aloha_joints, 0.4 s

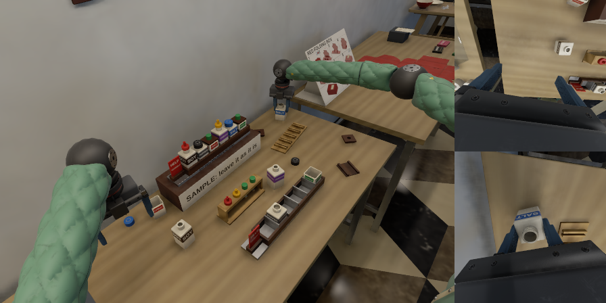R joints 90 30 -100 48 -83 83 -102, 1051 -373 55, 0 0 -100, -87 -49 0, 48. L joints 113 71 -101 104 99 -98 33, 711 511 266, 0 0 -100, 0 -100 0, 110. Torso joints 534. Camera 216 522 807, 64 -42 -64, -60 -79 -9
[1.969, 1.246, -1.765, 1.815, 1.732, -1.712, 0.568, 1.00, 1.579, 0.529, -1.738, 0.831, -1.454, 1.448, -1.787, 0.44, 0.534]

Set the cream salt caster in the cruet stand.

[1.969, 1.247, -1.764, 1.816, 1.732, -1.713, 0.568, 1.00, 1.599, 0.540, -1.735, 0.856, -1.453, 1.467, -1.773, 0.35, 0.534]
